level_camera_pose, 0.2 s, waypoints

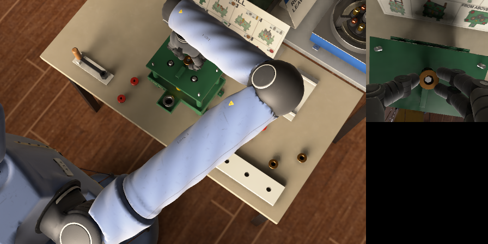R -59 1514 662, -1 100 0, 87 1 -50, 26, tips 0 -24 176, 15 25 178, -15 23 177. Base. Camera 2509, -5 96 28, 100 5 0
R485879415499600500587501450026t500500500i500500500m500500500 B500500500

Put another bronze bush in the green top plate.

R485880416499600500586500450011t500510497i500491497m500492498
